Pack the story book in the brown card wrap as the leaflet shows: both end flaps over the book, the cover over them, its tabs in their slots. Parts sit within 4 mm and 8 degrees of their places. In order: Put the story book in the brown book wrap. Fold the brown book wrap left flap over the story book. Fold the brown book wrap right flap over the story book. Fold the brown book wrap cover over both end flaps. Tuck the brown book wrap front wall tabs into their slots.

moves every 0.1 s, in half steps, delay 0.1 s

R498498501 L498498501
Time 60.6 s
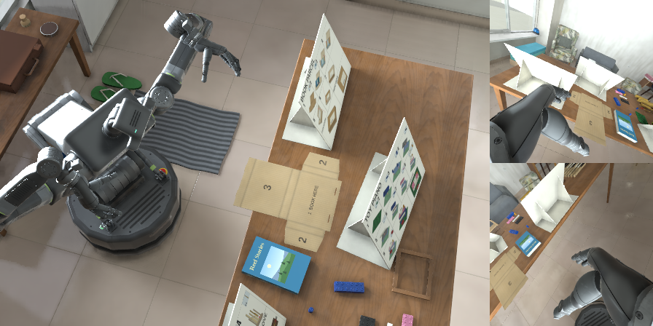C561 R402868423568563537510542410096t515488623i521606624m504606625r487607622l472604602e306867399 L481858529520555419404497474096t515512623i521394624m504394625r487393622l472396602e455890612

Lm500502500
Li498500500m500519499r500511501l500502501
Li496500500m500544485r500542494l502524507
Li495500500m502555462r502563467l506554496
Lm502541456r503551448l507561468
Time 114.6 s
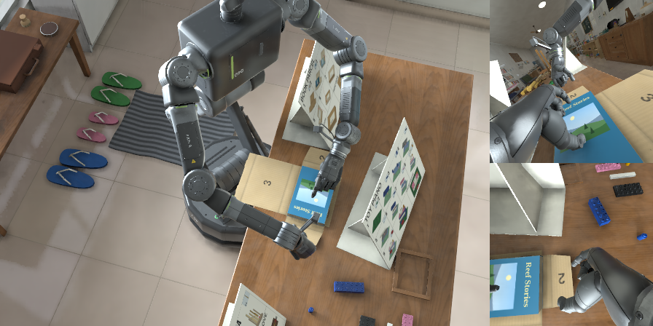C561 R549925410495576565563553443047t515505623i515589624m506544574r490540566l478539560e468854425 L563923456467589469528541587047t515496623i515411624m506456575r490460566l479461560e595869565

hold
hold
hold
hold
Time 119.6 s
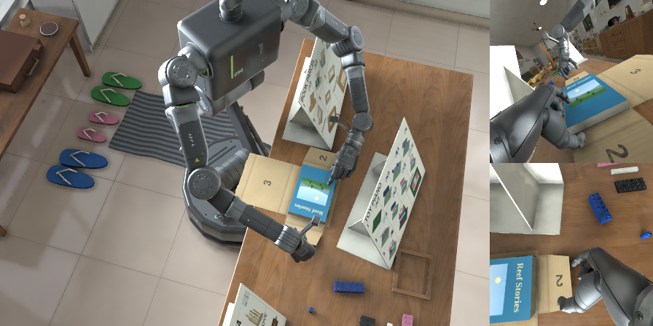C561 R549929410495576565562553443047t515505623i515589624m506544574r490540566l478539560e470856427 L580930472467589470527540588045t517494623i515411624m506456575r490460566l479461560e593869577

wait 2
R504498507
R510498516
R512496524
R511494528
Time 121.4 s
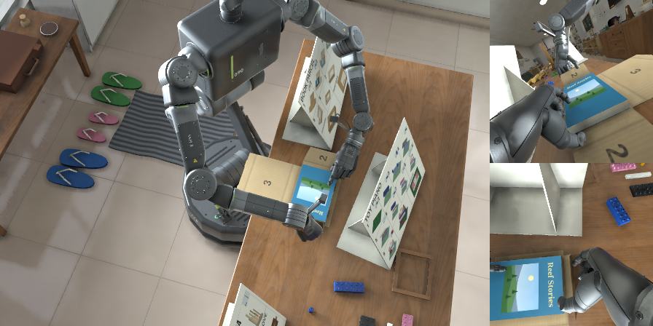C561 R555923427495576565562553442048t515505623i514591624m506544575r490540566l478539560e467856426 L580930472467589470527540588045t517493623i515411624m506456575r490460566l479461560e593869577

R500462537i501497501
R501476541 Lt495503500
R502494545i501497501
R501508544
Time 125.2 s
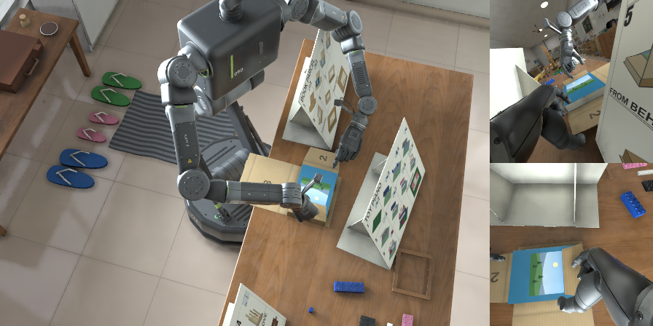C561 R553923443496576564563552442046t515505623i515587624m506544575r490540566l478539560e462858427 L585930489467589469527541587047t515496623i515411624m506456575r490460566l479461560e593865591

Ri498521496 L489484480499502499500t500501500
L489484477
Ri499521496 L488486473t501500500
L488496470
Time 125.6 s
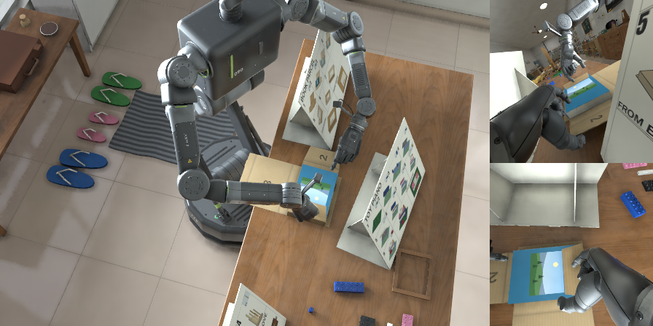C561 R553923443496576564563552442046t515505623i515588624m506544575r490540566l478539560e462858427 L583927485467589468528541587048t515497623i515411624m506456575r490460566l479461560e593865589

Ri499521496 L486508469t498499500
Ri499522496 L486516469
L486518469t498499500
L489506472t499499500
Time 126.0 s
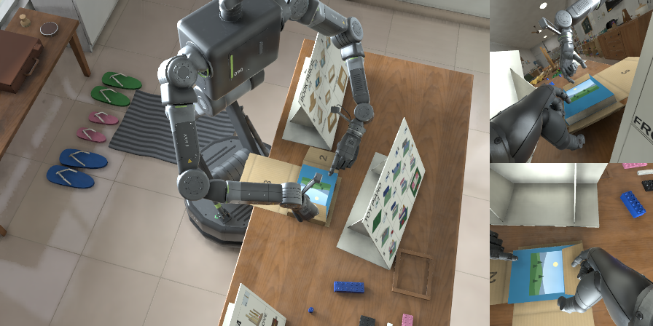C561 R553923443496576564563552442046t515505623i515588624m506544575r490540566l478539560e462858427 L581929479467589468528541587047t513496623i515411624m506456575r490460566l479461560e593867585

L492492474
Ri498523496 L492476477
L492466477
L490456476t500497500
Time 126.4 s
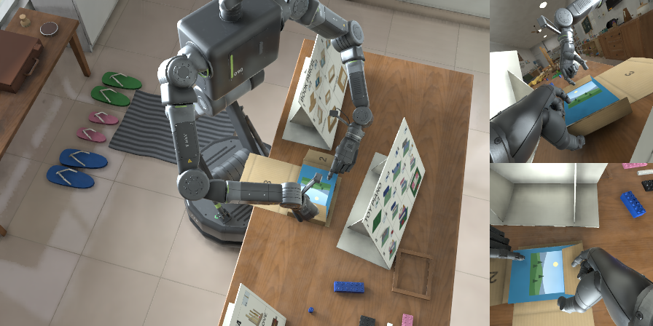C561 R553923443496576564563552442047t515505623i515588624m506544575r490540566l478539560e462858427 L579927475467589469528541587049t513497623i515411624m506456575r490460566l479461560e593868581

Ri499523495 L489454474e526476489
L485456470t500497500e523478483
L478466466t499497500
L469482463501500501500t498498500
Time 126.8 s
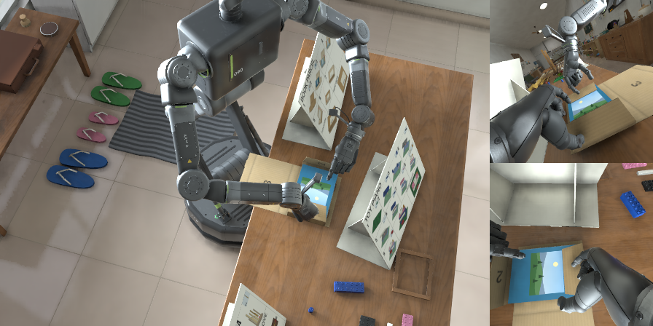C561 R553923443496576564563552442046t515505623i515588624m506544575r490540566l478539560e462858427 L577919470467589468528541587047t513496623i515411624m506456575r490460566l479461560e598864579

L466500463
Ri499524494 L468514467
L472524474
L478528483
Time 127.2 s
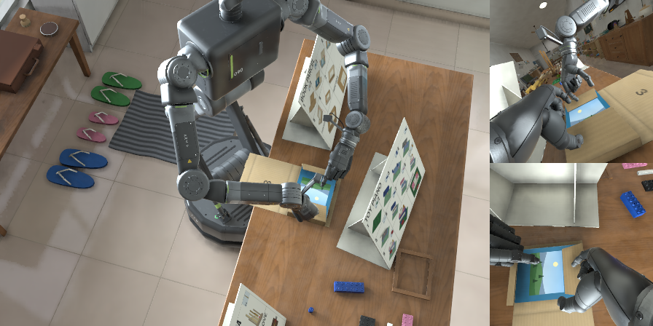C561 R553923443496576564563552442047t515505623i515588624m506544575r490540566l478539560e462858427 L571919464467589469528541587046t510495623i515411624m506456575r490460566l479461560e598865573

Ri499524495 L479528490
L486522497
hold
Ri498525495
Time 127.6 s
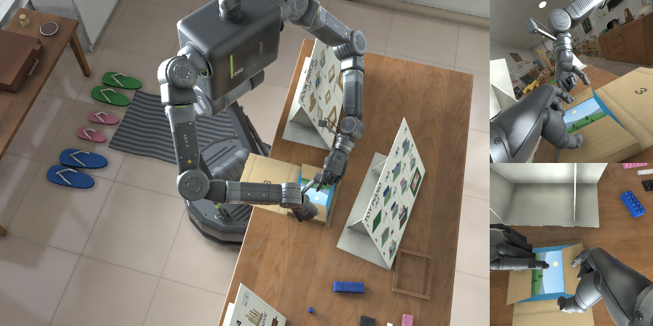C561 R553923443496576565563552442047t515505623i515589624m506544575r490540566l478539560e462858427 L567923462467589469528541587045t511494623i515411624m506456575r490460566l479461560e595868570

Lt501501500
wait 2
Lt500502500
hold
L503502497
Lt500503500
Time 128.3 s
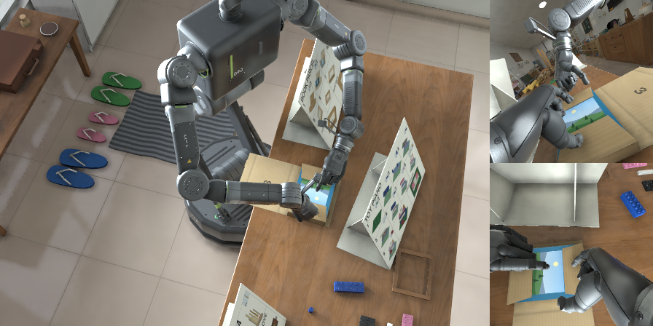C561 R553923443496576565563552442047t515505623i515589624m506544575r490540566l478539560e462858427 L567923462467589469528541587045t511494623i515411624m506456575r490460566l479461560e595868571

hold
hold
L503504489507500499500t501510501i500494502
L506504483513500499500t501516500i500491502
L506506477517502497500t501519497i500486499
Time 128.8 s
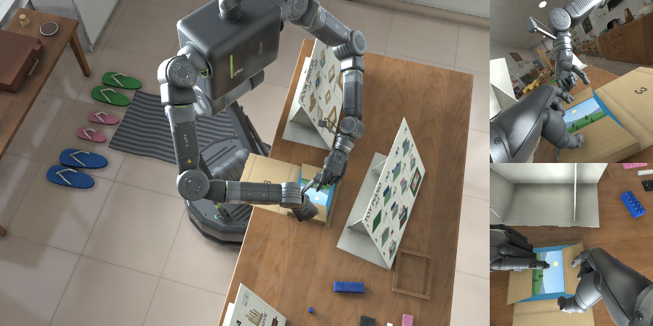C561 R553923443496576565563552442047t515505623i515589624m506544575r490540566l478539560e462858427 L568923462467589470528540587047t512495624i515409625m506456575r490460566l479461560e595868570

L507510479517502497500t501517495
L509512477518502496500t500512496
L510510479517500497500
L510508479517500497500t498502500e509484458
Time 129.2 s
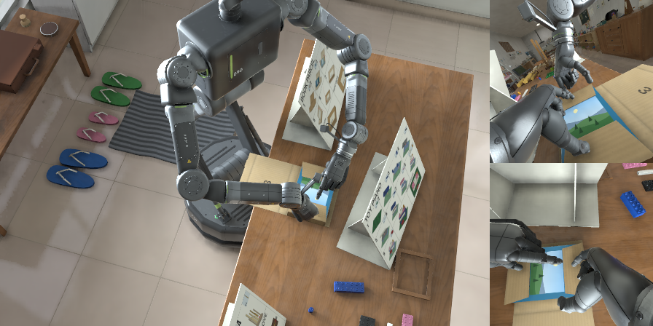C561 R553923443496576565563552442047t515505623i515589624m506544575r490540566l478539560e462858427 L569924458468593481529529591070t518511622i515396624m506456575r490460566l479461560e598865562

L510506479516500499500t499498501
L509504477514502497500t497495502
L507504479513502499500t498494502
L507502479508500500500t498495501
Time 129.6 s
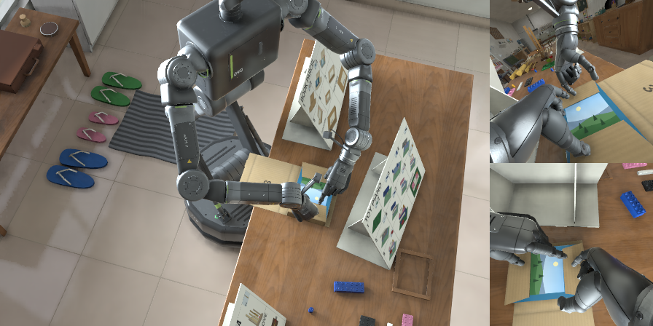C561 R553923443496576565563552442047t515505623i515589624m506544575r490540566l478539560e462858427 L571926455469595491529518594071t517512622i515395624m506456575r490460566l479461560e599862554

L507500482506500503500t498497500
L507500482503502503500t498499500
L509500483503502503500t498499500
R499514499501500504500 L506504486510500499500t499500500
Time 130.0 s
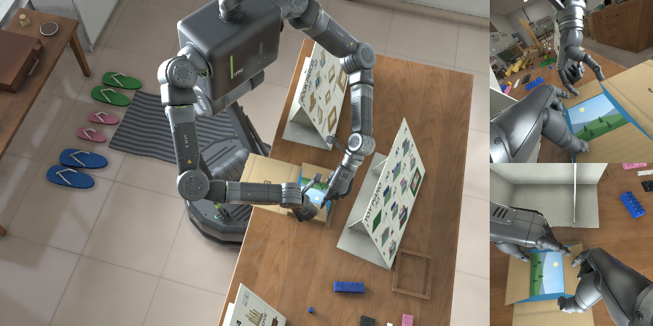C561 R553923443497576564563552442047t515505623i515589624m506544575r490540566l478539560e462858427 L572926452468595496529514595067t516508623i515395624m506456575r490460566l479461560e599862549

L504506490516500496500
L500510494518500493500
Ri498523494 L501514499518500493500t500499500
L503514503
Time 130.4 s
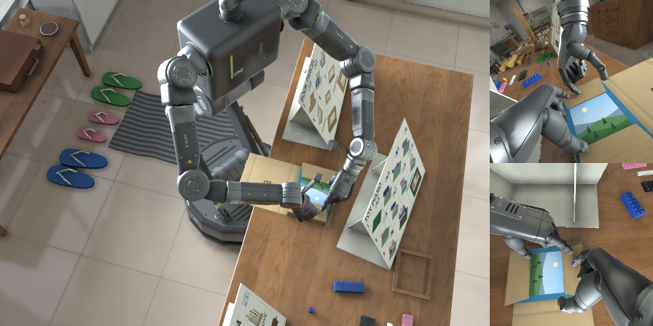C561 R553923443496577564563552442047t515505623i515590624m506544575r490540566l478539560e462858427 L573927450469595504530506595067t515508623i515395624m506456575r490460566l479461560e598860544

R497510497 L504514504
R496492493i498523495 Lt500499501
R487476490503502503500
R452474499504506499500 L500510506
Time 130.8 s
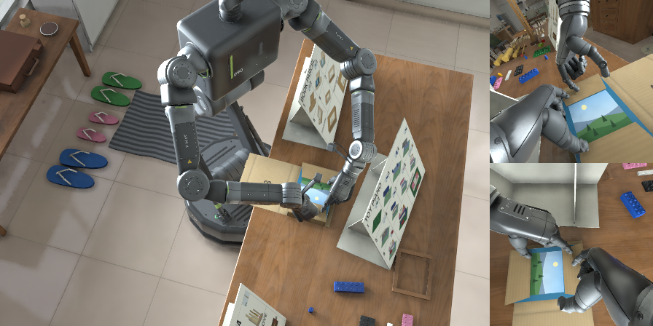C561 R553922443496576564563552442049t515505623i515594623m506544575r490540566l478539560e462858427 L573928450471595509530500595066t516507623i515395624m506456575r490460566l479461560e598859542

R412484519507510496500i499504498 Lt498501499i500499500
R384492530507512493500i501484504 Li500499500
R378496530507512490500i502479505 Lt496500499
R380502523509512489500i502483503 Lt496499501
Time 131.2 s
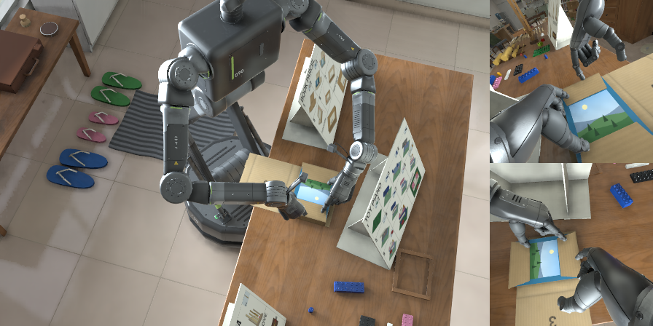C561 R539919444501574567561553440056t515505623i514607620m506544575r490540566l478539560e445856425 L573928450471595510530499595067t517507623i515394624m506456575r490460566l479461560e598859542

R380508520509512489500i501491501 Lt497499501
R382514517507514487500e378452527
R381520516507514485500 Lt497500499
R384530513506516483500 L501510507
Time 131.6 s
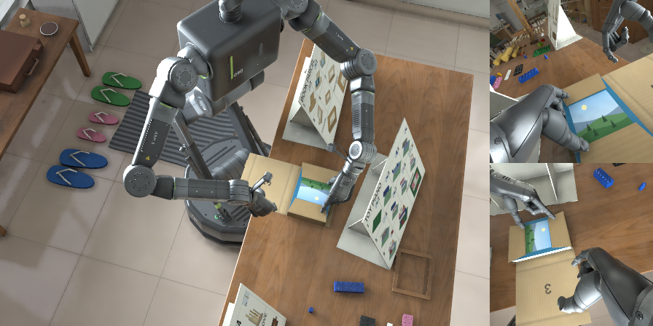C561 R516920447513570570560551438047t515504623i515589624m506544575r490540566l478539560e420850429 L573928450471595510530499595067t516507624i515394624m506456575r490460566l479461560e598859542

R388538514507516482500 Li501500500
R406542516506514483500 Lt497500500
R428542515504512484500 Lt497499500
R442542515503512486500e471496525
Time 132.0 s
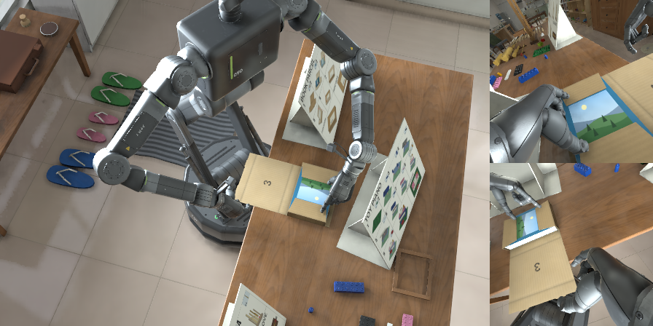C561 R495927449528565571559547434047t515504623i515589624m506544575r490540566l478539560e403840434 L573928450471595510530499595067t516507623i515395624m506456575r490460566l479461560e598859542

R452544516502512484500e471516539
R460548522502512484500
R467546524500510486500
R479530515500508492500 Li499498499
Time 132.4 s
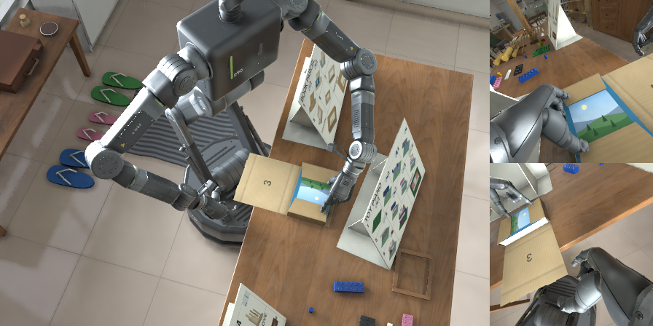C561 R485935451540560570558543431047t515504623i515589624m506544575r490540566l478539560e397842441 L573928450471595510530499595066t516507623i516396624m506456575r490460566l479461560e598859542

Lt496499500
Li499497499
hold
hold
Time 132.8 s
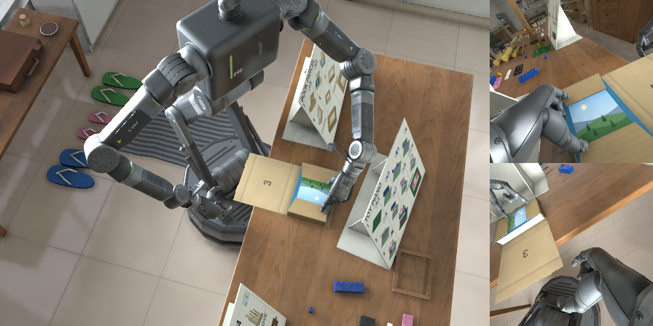C561 R482939453545558568557540428047t515504623i515589624m506544575r490540566l478539560e393847448 L573928450471595510530499595066t516507623i515395624m506456575r490460566l479461560e598859542

hold
Lt497500500
R504498504
hold
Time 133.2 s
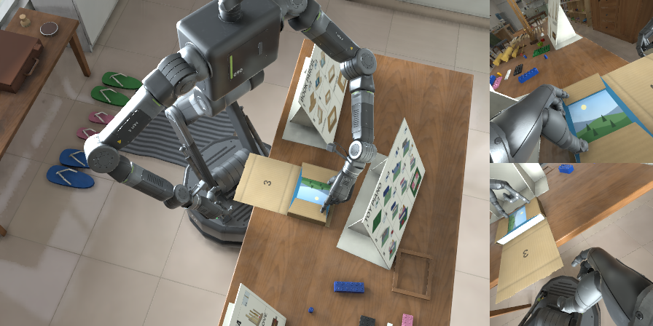C561 R482939453545558568557540429047t515504623i515589624m506544575r490540566l478539560e393847448 L573928451471595510530499595067t516507623i515393623m506456575r490460566l479461560e598859542

hold
Li500501500
hold
hold
hold
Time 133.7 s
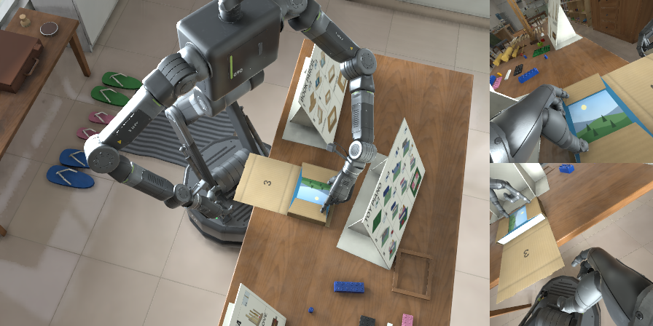C561 R483939453544558568557540429047t515504623i515589624m506544575r490540566l478539560e394847448 L573928450471595510530499595067t516507623i515394623m506456575r490460566l479461560e598859542

hold
Lt497500500
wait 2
Li501501501
Li501502500
Re497506508 Li501503501
Re493512521 Li500503501
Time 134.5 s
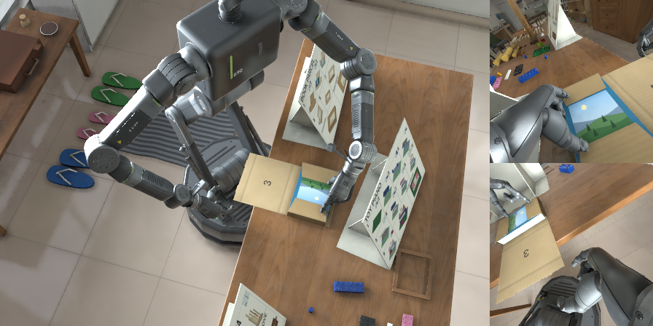C561 R483939453544558568557540429047t515504623i515589624m506544575r490540566l478539560e394847448 L573928450471595510530499595067t516507623i516394623m506456575r490460566l479461560e598859542

Re488520534 Li500504501
Re488524539 Li499505501
Re490528547 Li499505501
R503498500e491530554 Li500505502
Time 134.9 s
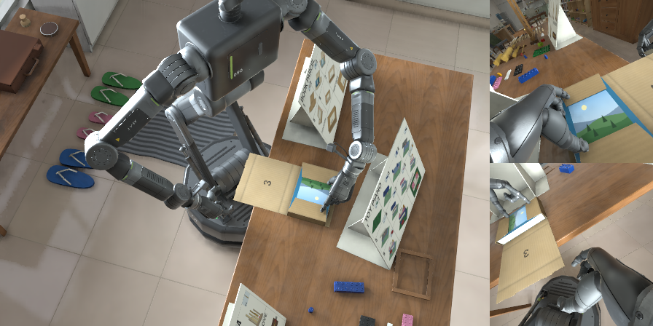C561 R483939453544558568557541429047t515504623i515589624m506544575r490540566l478539560e392850453 L573928450471595510530499595066t516508623i516397624m506456575r490460566l479461560e598859542

Re495536561 Li500506502
Re498540566 Li500507502
Re502544571
Re509548575 Li500507501
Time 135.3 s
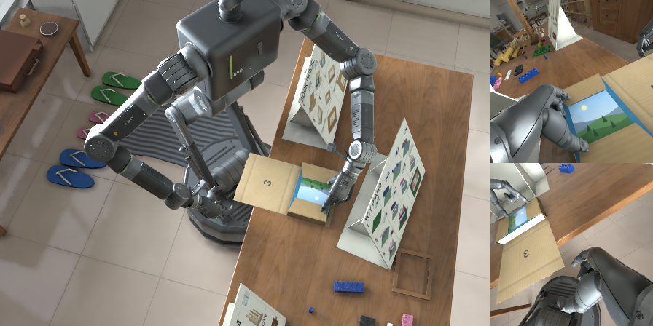C561 R483939453544558568557541429047t515504623i515589624m506544575r490540566l478539560e390856464 L573928450471595509530500595065t516508623i516399625m506456575r490460566l479461560e598859542

Re515546572
hold
Li499506501
hold
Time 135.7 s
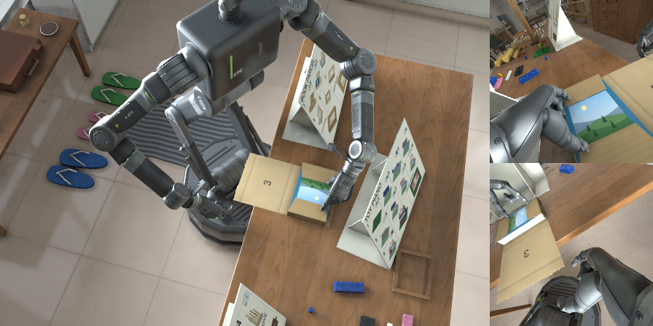C561 R483939453545558568557540429047t515504623i515589624m506544575r490540566l478539560e391864477 L573928450471595509530500595064t515508623i516401625m506456575r490460566l479461560e598860542

Li499506502
hold
Li499507501
Li500506501
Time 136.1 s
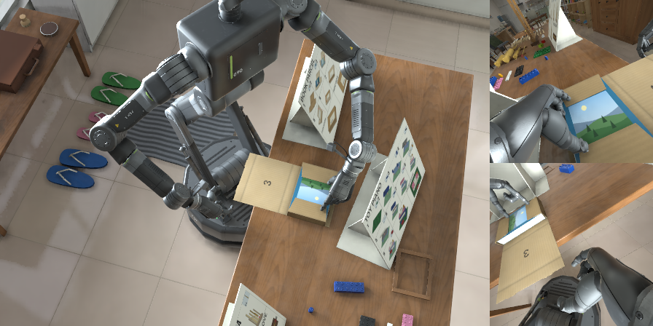C561 R483939453544558568557541429047t515504623i515589624m506544575r490540566l478539560e391864476 L573928450471595509530501595063t515508623i515402626m506456575r490460566l479461560e598860542

R503498503 Li500504501
R513498516 Li500504501
R521498530
R525494534 Li499503500
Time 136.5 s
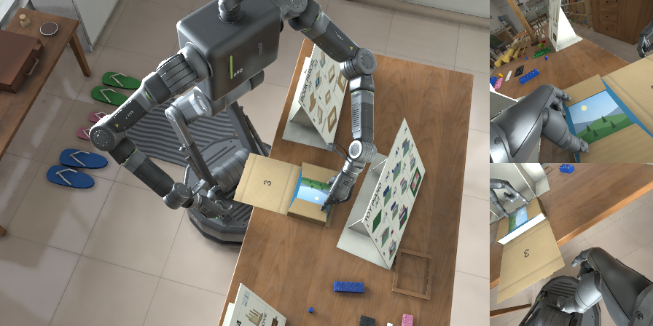C561 R483939454544558568557541429047t515504623i515589624m506544575r490540566l478539560e391864477 L573928450471595509530501595063t515508623i516403626m506456575r490460566l479461560e598860542

R522486529 Li499502500
R518470516 Li499501500
R514456506e490488501
R513444499 Lt498500500
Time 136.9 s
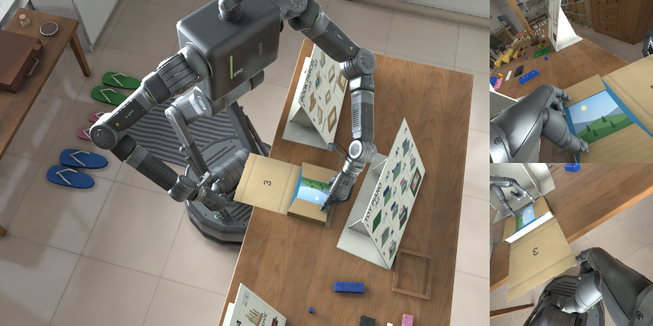C561 R487937460545558568557540429047t515504623i515589624m506544575r490540566l478539560e391864478 L573928450471595509530501595064t515508623i515402626m506456575r490460566l479461560e598860542

R513436496
R518428493500498500500
R526420492
R533418490 Li499501500
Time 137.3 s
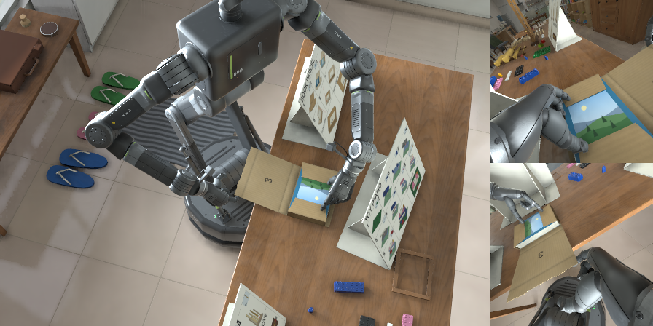C561 R489925459544558568557540429047t515504623i515589624m506544575r490540566l478539560e388860477 L573928450471595509530500595064t515508623i515402626m506456575r490460566l479461560e598860542

R537420489
R544424485 Lt499500500
R553430482i500500501
R561442479
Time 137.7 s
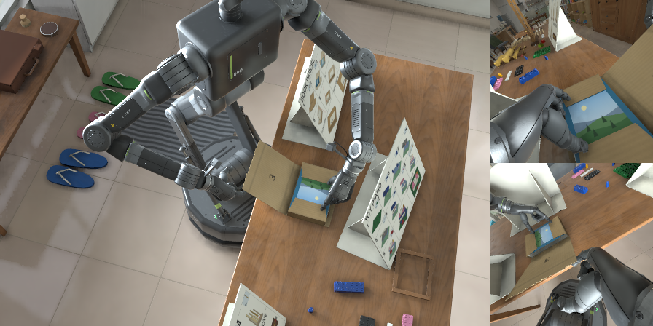C561 R496910457544558568557540429047t515504623i515589624m506544575r490540566l478539560e389859472 L573928450471595509530501595064t515508623i515402626m506456575r490460566l479461560e598860542

R570452477
R577460481
R582470487
R585480495
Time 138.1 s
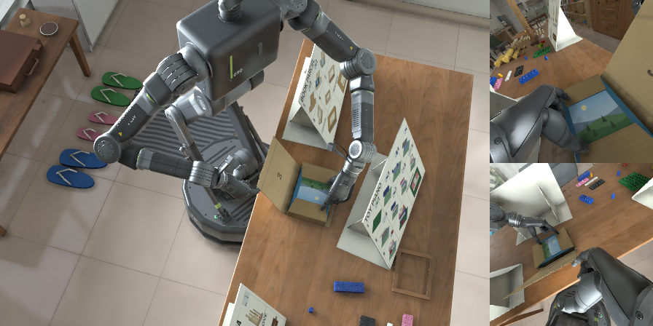C561 R508900454544558569557540429047t515505623i515589625m506544575r490540566l478539560e398866464 L573928450471595509530501595064t515508623i515402626m506456575r490460566l479461560e598860542

R588488504
R589496508i500500499
R589502511
R589508511
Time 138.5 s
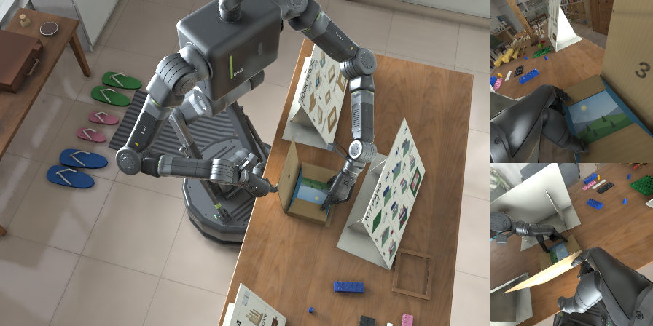C561 R524897455544558569558540429047t515505623i515589624m506544575r490540566l478539560e414876460 L573928450471595509530501595064t515508623i515402626m506456575r490460566l479461560e598860542

R586514514 Li500501500
R585522515
R580528516
R576534521i501501500
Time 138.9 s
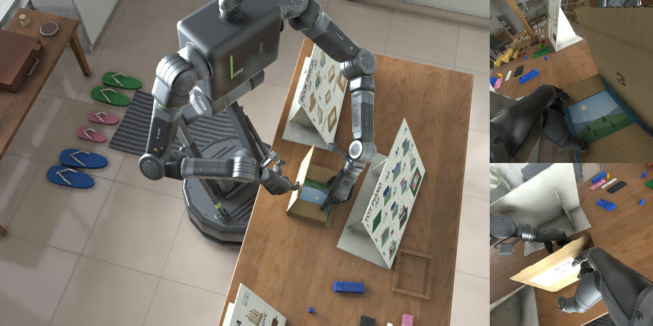C561 R541900458544558569558541429047t515504623i515589624m506544575r490540566l478539560e431883460 L573928450471595509530501595064t516508623i516402625m506456575r490460566l479461560e598860542

R568534523 Li499502500
R544524516
R518510507i500502500
Li498503501
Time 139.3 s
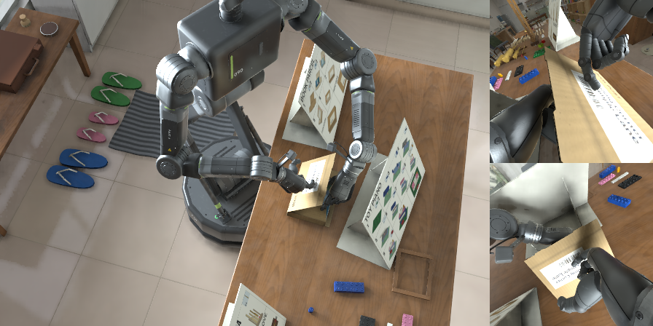C561 R553906462544558569558541429047t515504623i515588624m506544575r490540566l478539560e442887463 L573928450471595509530501595064t516508623i516401625m506456575r490460566l479461560e598860542

Li498504501
Li498505501
Li499505501
hold
